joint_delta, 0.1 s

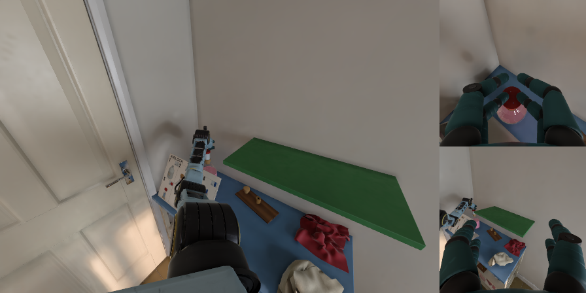R joints 50 30 6 130 99 -81 83, 373 -101 665, 30 95 -11, 95 -28 16, 112, tips 19 -66 131, 19 66 131, -19 66 131, -19 -66 131. L joints -15 51 80 65 21 -62 95, 144 915 324, 16 75 -64, 98 -20 1, 12, tips 19 14 131, 19 -14 131, -19 -14 131, -19 14 131. Torso joints 795. Base. Head 79 28. Camera 69 92 763, 17 87 -47, 98 -19 0

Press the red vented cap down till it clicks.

L502499499491501509497501t500499500i500500500m500500500r500500500 B500500500
